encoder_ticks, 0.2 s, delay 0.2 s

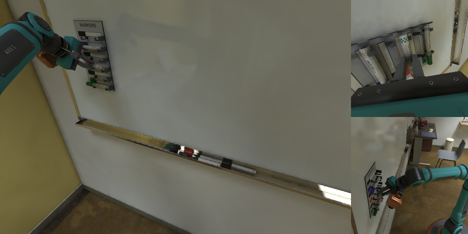R joints -57 -6 85 -33 59 -47, 511 494 1242, 74 27 -62, -58 -22 -79, 15. Camera 221 -278 1432, 63 59 -52, 69 -73 1
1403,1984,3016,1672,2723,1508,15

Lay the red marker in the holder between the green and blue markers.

1418,1997,3019,1675,2702,1506,0
